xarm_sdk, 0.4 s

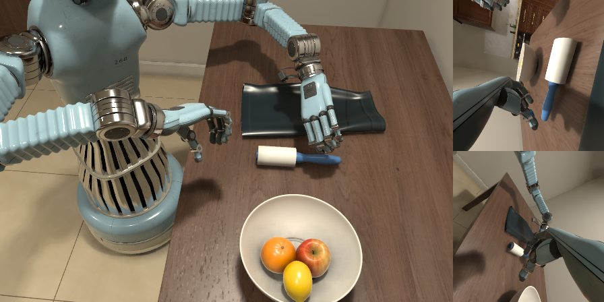R 548 30 199, 45 7 -89, -27 96 -6, 46, tips 16 58 128, 25 120 127, 6 120 127, -11 121 122, -28 124 106. L 648 344 86, 52 35 -78, -60 80 -4, 45, tips 16 -58 127, 25 -120 127, 6 -120 127, -12 -121 122, -28 -123 106. Camera 980 -269 824, -49 40 -77, 64 77 0
right.set_servo_cartesian([547.7, 30.4, 199.2, -176.1, 26.9, -162.6])
right.set_gripper_position(360)
right.move_thumb(15.9, 57.9, 127.8)
right.move_index(25.0, 120.1, 127.3)
right.move_middle(6.0, 120.2, 127.1)
right.move_ring(-11.4, 120.9, 122.4)
right.move_little(-27.7, 123.7, 106.1)
left.set_servo_cartesian([648.0, 343.8, 85.8, -177.1, 38.7, -141.3])
left.set_gripper_position(358)
left.move_thumb(16.2, -58.1, 127.4)
left.move_index(24.8, -120.3, 127.3)
left.move_middle(6.4, -119.9, 127.0)
left.move_ring(-11.6, -120.8, 122.5)
left.move_little(-27.9, -123.2, 106.3)

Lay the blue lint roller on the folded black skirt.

right.set_servo_cartesian([547.7, 30.2, 199.2, -176.2, 26.9, -162.6])
right.move_thumb(16.0, 57.8, 127.8)
right.move_index(24.9, 120.2, 127.2)
right.move_ring(-11.7, 121.2, 122.9)
right.move_little(-27.6, 123.9, 105.8)
left.set_servo_cartesian([659.7, 323.2, 81.9, -176.6, 38.8, -141.8])
left.set_gripper_position(361)
left.move_thumb(16.2, -57.4, 127.2)
left.move_index(24.8, -120.1, 127.3)
left.move_middle(6.3, -120.1, 127.1)
left.move_ring(-11.6, -121.0, 122.5)
left.move_little(-27.9, -123.3, 106.2)
